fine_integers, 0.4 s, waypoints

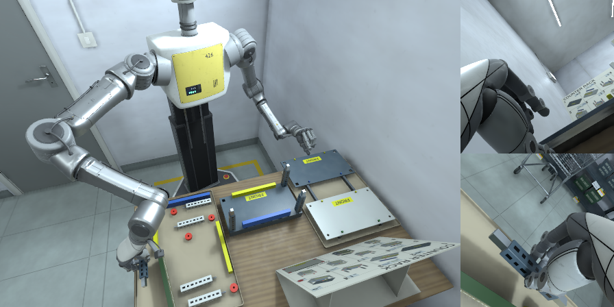R 585 -464 77, -9 19 -98, -10 -98 -19, 14, tips 17 42 136, 27 73 137, 7 72 139, -11 43 72. L 451 397 46, 93 -24 -26, -25 7 -96, 28, tips 12 -8 134, 25 -65 138, 5 -41 113, -11 -41 115. Base. Camera 1001 -354 871, -62 34 -71, 50 87 -2
58542,-46425,7683,-29427,1383,1495,1433,1698,4188,13556,2731,7329,13745,699,7152,13937,-1067,4337,7167,45116,39687,4593,-12437,16136,-12318,2822,1164,-820,13394,2536,-6456,13833,485,-4066,11331,-1143,-4144,11510,0,0,0

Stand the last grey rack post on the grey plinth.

57621,-41781,12183,-26377,-2977,-923,38,2231,6689,12575,2564,6459,13545,613,5710,13423,-1066,4336,7188,45123,39688,4587,-12439,16137,-12308,2836,1136,-779,13350,2534,-6459,13849,557,-4057,11397,-1143,-4144,11515,11,-4,4
